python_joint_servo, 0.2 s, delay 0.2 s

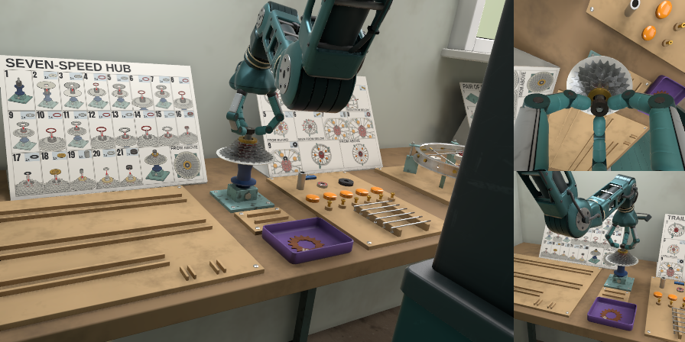R joints 21 27 85 10 -73 165, 563 -162 148, 0 0 -100, -100 9 0, 28, tips 0 -23 135, 19 11 135, -19 11 136. Torso joints 776. Base. Camera -198 317 367, 79 -53 -32, -53 -84 11
arm.servo_j([0.363, 0.467, 1.489, 0.182, -1.280, 2.881])
arm.gripper.move(0.028)
arm.move_thumb(0.000, -0.023, 0.135)
arm.move_index(0.019, 0.011, 0.135)
arm.move_middle(-0.019, 0.011, 0.136)
torso.move(0.776)
base.move(0.000, 0.000, 0.000)

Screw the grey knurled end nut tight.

arm.servo_j([0.451, 0.575, 1.295, 0.617, -1.535, 2.098])
arm.gripper.move(0.030)
arm.move_thumb(0.000, -0.022, 0.135)
arm.move_index(0.020, 0.011, 0.136)
arm.move_middle(-0.020, 0.011, 0.136)
